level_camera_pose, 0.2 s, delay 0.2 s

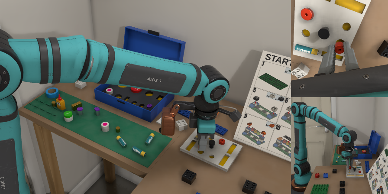R 171 760 781, 0 100 0, -5 0 -100, 18. Camera 1582, 0 59 80, 100 0 0
R543690445500600500495500400018

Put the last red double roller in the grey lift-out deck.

R543694445500600500495500400010
